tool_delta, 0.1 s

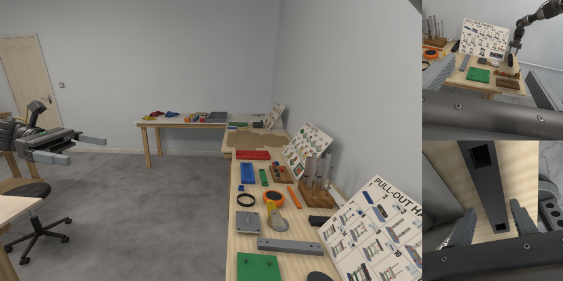R 407 524 87, -25 97 5, -20 0 -98, 52. L -311 165 425, 98 16 -12, -12 0 -99, 110. Base. Camera 1353, -1 33 95, 100 2 0

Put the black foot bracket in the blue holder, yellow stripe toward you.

R501499502500500500500 L500500500 B500500500
